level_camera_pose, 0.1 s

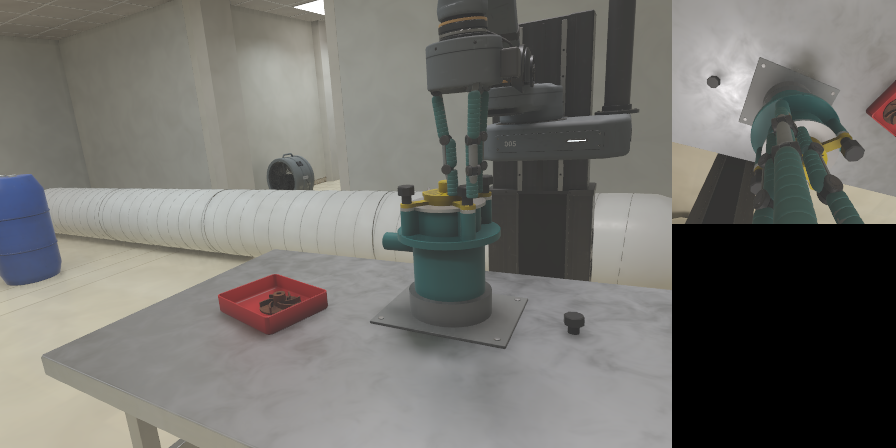R 181 115 639, 1 100 0, -84 1 -54, 25. Camera 1104, -2 23 97, 100 9 0
R545529410501600500416501446025

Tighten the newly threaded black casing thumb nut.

R545529410501600501400501494016
